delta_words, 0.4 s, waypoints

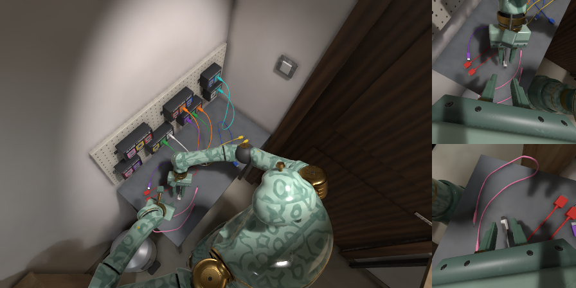R -51 1251 352, -5 86 -50, -100 0 9, 30. L -90 1111 271, 19 87 46, 93 -1 -36, 30. Base. Camera 2103, 10 89 45, 99 -11 0

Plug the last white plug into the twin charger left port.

R right 2 down 22 away 6 close 3 L tipaway 0 B500500500
